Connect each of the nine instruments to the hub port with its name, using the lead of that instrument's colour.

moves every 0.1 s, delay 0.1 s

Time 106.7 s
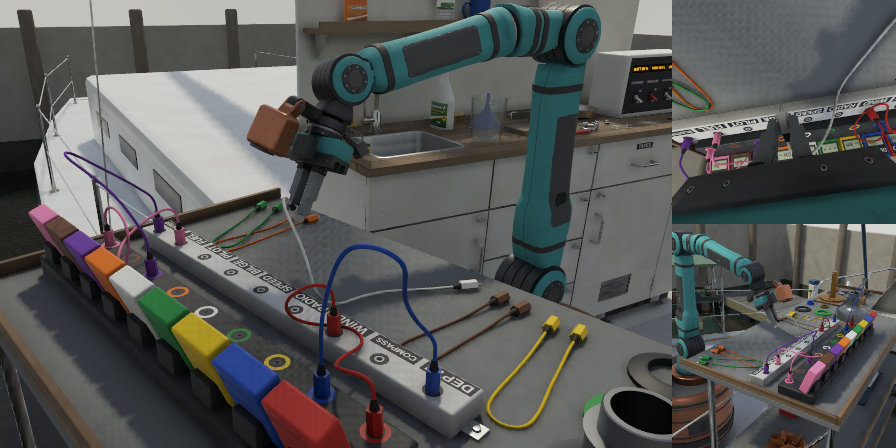C522 R483586466466585459576500436017

R442495502480498517500
R442497500480498517500
R442500498480499517500
R444505496481499516500
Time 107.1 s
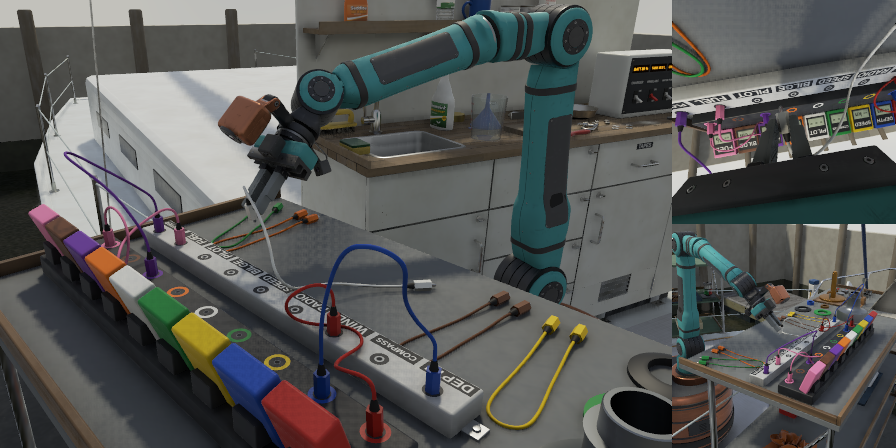C522 R464585466454566441579499438017

R451514494485500513500
R460521491490500509500
R474525491494500505500
R486523493
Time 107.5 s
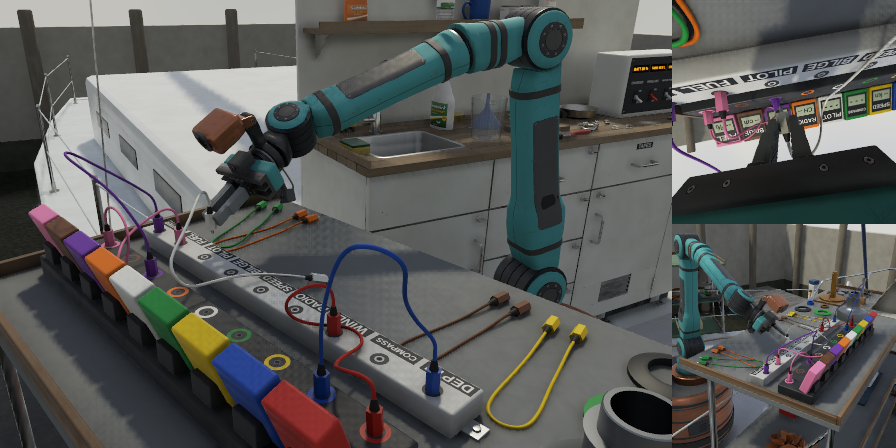C522 R448590464447549431579500439017

R495516496
hold
hold
hold
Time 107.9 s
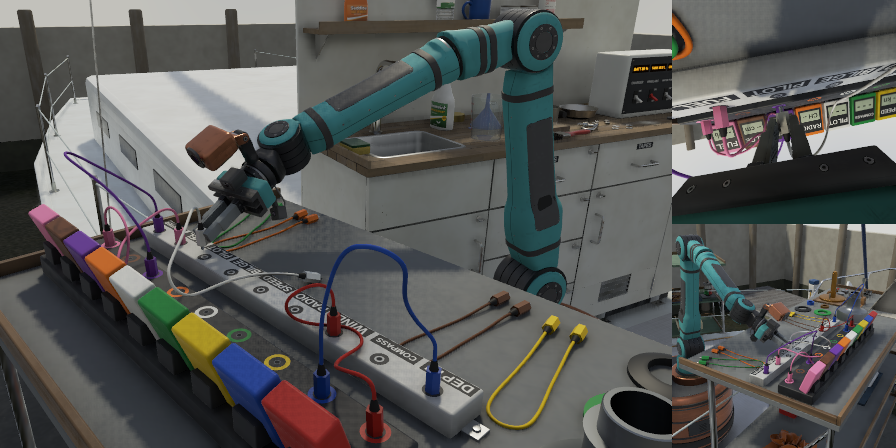C522 R446596463446547430579500439017

hold
R502504501
R502509501500500499500
R502512502
R501512501
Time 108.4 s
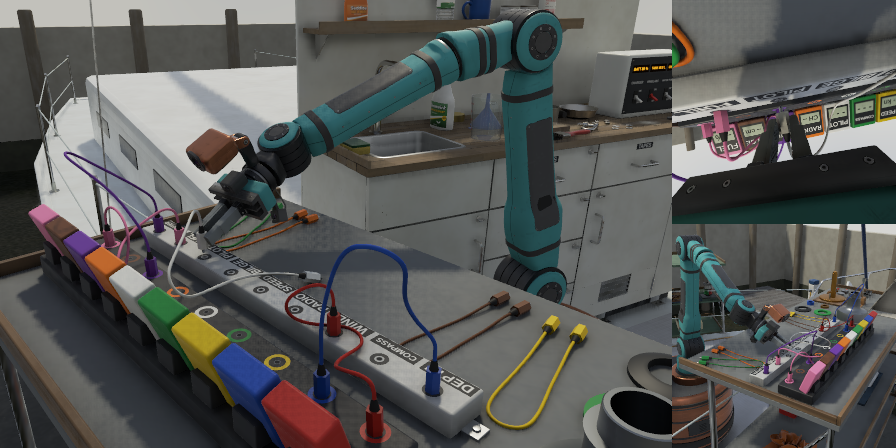C522 R446598463446548430579500439017

R501511500
R500511499
R500513499
R499515498
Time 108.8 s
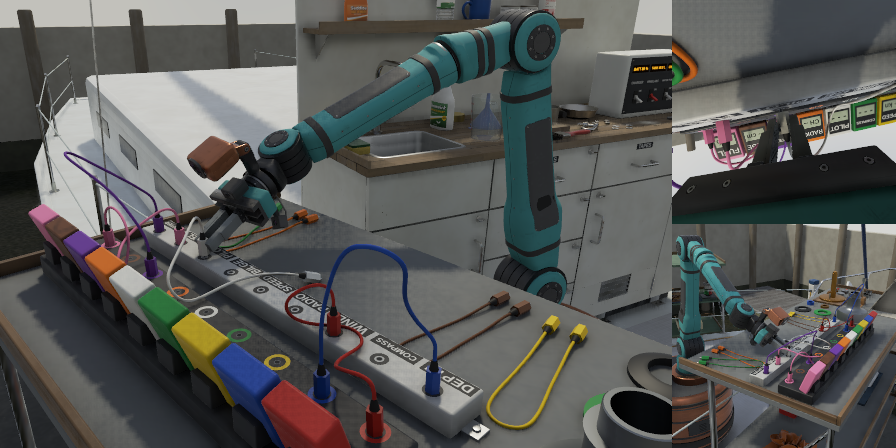C522 R446600463446547430579499439017

R499515498
hold
R500505499
R501499500
